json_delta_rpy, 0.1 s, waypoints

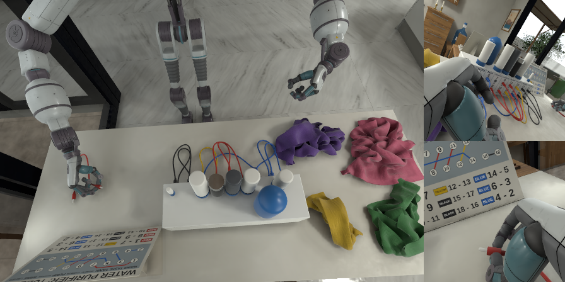R 792 -369 27, 32 63 -71, 89 -45 -1, 0, tips 23 42 133, 27 70 135, 9 56 78. L 473 485 191, 8 -90 -43, -98 0 -18, 12, tips 24 -35 133, 26 -81 135, 8 -55 93. Base. Camera 1054 165 970, -43 -2 -90, 5 100 -5

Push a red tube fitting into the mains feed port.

{"right": {"position": {"x": -1.1, "y": 1.1, "z": 16.1}, "rotation": {"roll": 0.2, "pitch": 0.3, "yaw": -0.4}, "thumb": {"thumb_x": 2.2, "thumb_y": 13.0, "thumb_z": -6.1}, "index": {"index_x": 2.1, "index_y": -12.1, "index_z": -7.1}, "middle": {"middle_x": 0.0, "middle_y": 1.0, "middle_z": -1.8}}, "left": {"position": {"x": -0.4, "y": -0.1, "z": -0.5}, "rotation": {"roll": 0.1, "pitch": 0.1, "yaw": 0.7}, "thumb": {"thumb_x": 0.4, "thumb_y": 0.5, "thumb_z": 0.4}, "index": {"index_x": 0.0, "index_y": -0.2, "index_z": -0.1}, "middle": {"middle_x": 0.0, "middle_y": 0.0, "middle_z": -0.1}}, "base": {"forward": 0.8, "left": -0.1, "turn_left": 0.0}}
